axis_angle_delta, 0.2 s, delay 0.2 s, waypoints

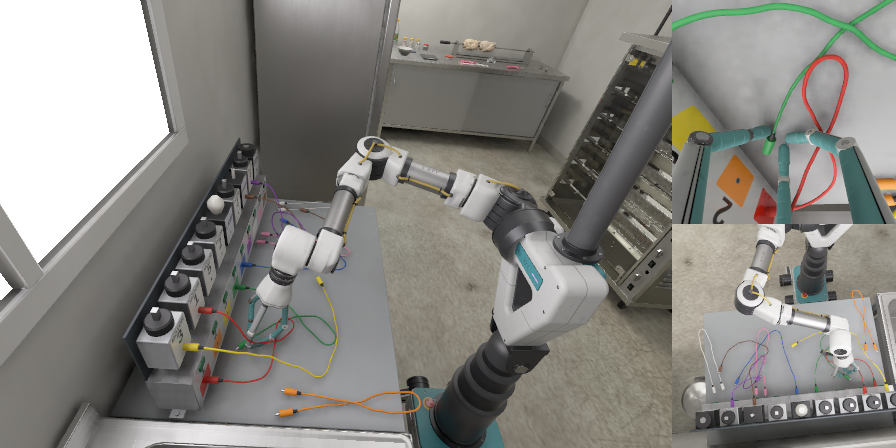R 675 40 12, 29 24 -93, -61 79 1, 17, tips 0 -27 199, 7 4 198, -9 5 199. Base. Camera 533 520 781, -4 -79 -61, -100 -2 9

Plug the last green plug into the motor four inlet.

position: 0.0 0.0 -0.2; rotation: -0.44 0.07 -0.90 0.6; gripper: 2.3; thumb: 0.0 0.0 0.0; index: 0.8 0.2 0.2; middle: 0.0 0.0 0.0
base: 0.0 0.0 0.0
